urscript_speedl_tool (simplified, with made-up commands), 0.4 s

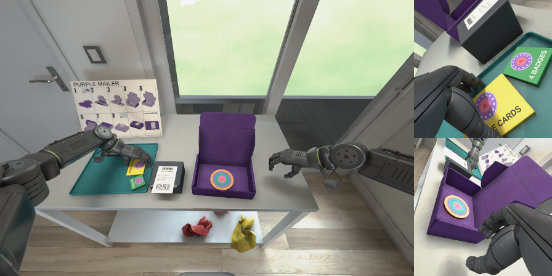R 253 472 303, -12 99 8, -83 -14 54, 40, tips 13 13 104, 18 66 105, 3 65 105, -11 66 102, -23 67 92. L -317 597 420, 0 100 0, -100 0 -6, 81, tips 12 10 103, 18 -88 105, 4 -90 106, -10 -90 102, -23 -87 86. Base. Head 0 45. Camera 1415, 0 71 71, 100 0 0

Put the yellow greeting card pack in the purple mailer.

right: speedl(in_tool([0.000, 0.000, 0.000, 0.00, 0.00, 0.00]), a=5)
right: rq_move(130)
right: set_thumb([0.000, 0.000, 0.000])
right: set_index([0.000, 0.000, 0.000])
right: set_middle([0.000, 0.000, 0.000])
right: set_ring([0.000, 0.000, 0.000])
right: set_little([0.000, 0.000, 0.000])
left: speedl(in_tool([0.007, 0.023, 0.005, 0.00, 0.00, -0.05]), a=5)
left: rq_move(49)
left: set_thumb([0.000, -0.027, 0.003])
left: set_index([0.000, 0.032, 0.001])
left: set_middle([0.000, 0.028, -0.002])
left: set_ring([0.000, 0.033, 0.000])
left: set_little([0.001, 0.014, 0.008])
set_base([0.000, 0.000, 0.000])
set_head([0.00, 0.00])
